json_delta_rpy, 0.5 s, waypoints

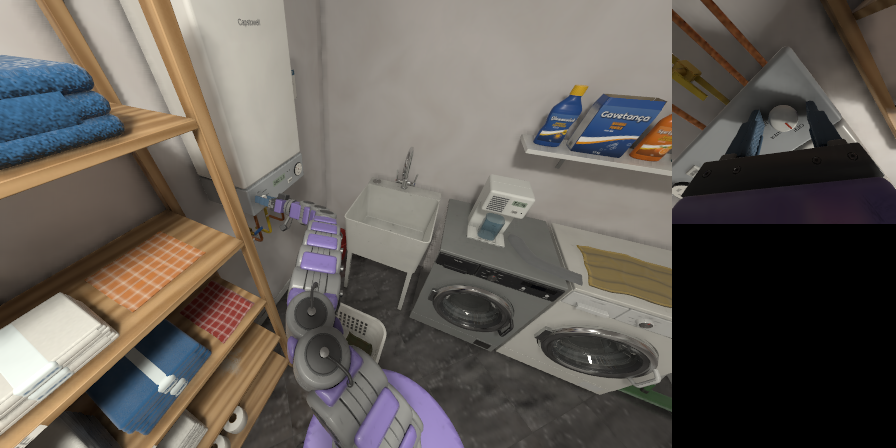R 867 -92 1260, 86 51 0, -44 73 52, 60. Base. Camera 46 92 1812, 62 -42 -66, -56 -83 0

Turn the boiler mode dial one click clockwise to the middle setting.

{"arm": {"position": {"x": 0.6, "y": 0.3, "z": -0.1}, "grip": 0.27}, "base": {"forward": 0.0, "left": -0.2, "turn_left": 0.0}}
